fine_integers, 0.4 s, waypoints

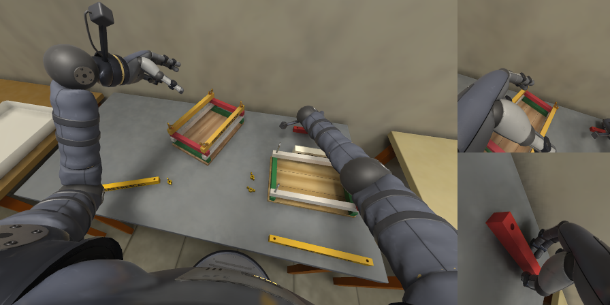R 753 -285 19, -1 -59 -81, 100 -2 0, 29, tips 15 25 124, 23 68 125, 6 69 125, -10 40 66, -22 39 59. L 535 233 361, 35 -73 -58, -91 -42 -1, 96, tips 15 12 123, 23 -106 124, 6 -106 125, -10 -40 67, -22 -39 60. Base. Camera 122 14 625, 58 11 -81, 18 -98 0
75336,-28492,1881,18791,18448,-6113,2870,1467,2497,12398,2338,6844,12507,649,6891,12534,-980,4029,6556,-2158,3922,5900,53461,23308,36081,20500,-13096,10549,9600,1506,1227,12299,2326,-10553,12429,592,-10614,12531,-975,-4013,6661,-2169,-3906,6004,0,0,0

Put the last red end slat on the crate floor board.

75273,-28478,1675,18771,18489,-6088,1153,1467,3597,12398,2328,5765,12511,649,5691,12534,-985,4023,6549,-2137,3924,5904,53479,23283,36075,20501,-13103,10541,9600,1501,1195,12309,2262,-10563,12425,547,-10616,12531,-976,-4069,6642,-2128,-3974,6079,-1,0,-1
